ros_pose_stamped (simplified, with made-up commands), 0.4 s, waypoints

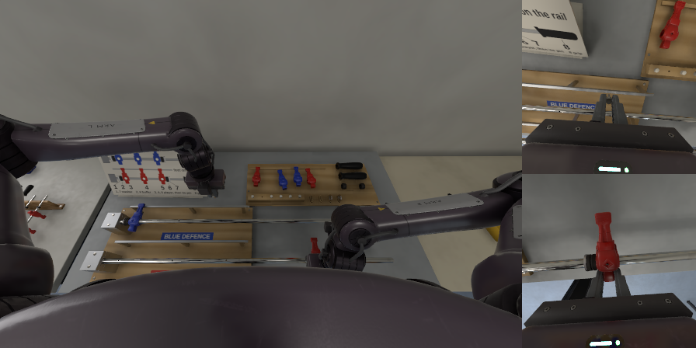R 189 -183 80, -3 0 -100, 1 -100 0, 19. L 421 168 148, 1 0 -100, 0 -100 0, 10. Base. Head 0 56. Camera 127 -2 712, 56 0 -83, 0 -100 0
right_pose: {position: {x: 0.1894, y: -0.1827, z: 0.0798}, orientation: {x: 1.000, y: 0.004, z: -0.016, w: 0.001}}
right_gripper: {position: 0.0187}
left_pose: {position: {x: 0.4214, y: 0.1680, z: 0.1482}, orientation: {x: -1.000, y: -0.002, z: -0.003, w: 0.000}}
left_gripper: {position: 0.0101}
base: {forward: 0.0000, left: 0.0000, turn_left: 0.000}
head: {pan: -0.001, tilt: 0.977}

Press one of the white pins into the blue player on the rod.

right_pose: {position: {x: 0.1891, y: -0.0291, z: 0.0797}, orientation: {x: 1.000, y: 0.004, z: -0.004, w: -0.001}}
right_gripper: {position: 0.0107}
left_pose: {position: {x: 0.3840, y: 0.3150, z: 0.1417}, orientation: {x: -1.000, y: -0.002, z: -0.002, w: 0.000}}
left_gripper: {position: 0.0000}
head: {pan: 0.001, tilt: 0.975}
